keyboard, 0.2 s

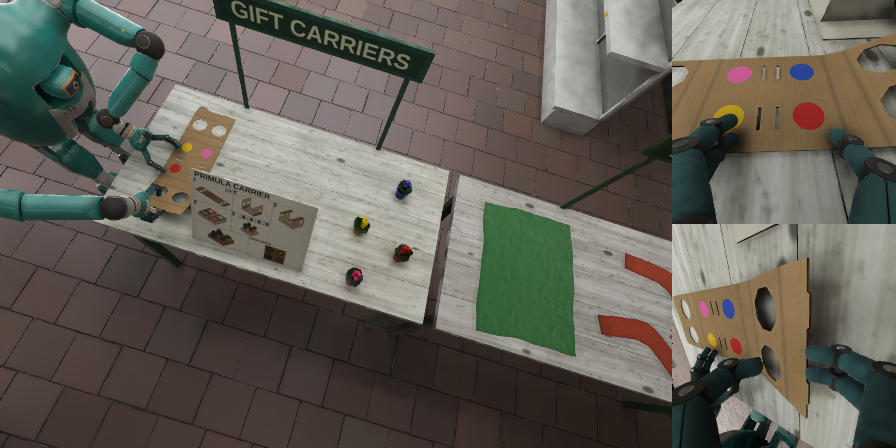R -511 1178 529, 15 85 50, -24 53 -82, 41, tips 0 -29 130, 12 28 131, -12 29 130. L -525 1219 748, 73 65 -21, -33 7 -94, 101, tips 0 60 146, 12 -58 147, -12 -59 146. Base. Camera 1240, 11 92 37, 99 -12 0

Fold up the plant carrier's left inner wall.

R> d3 r16 w8 k1 x3 L> z5
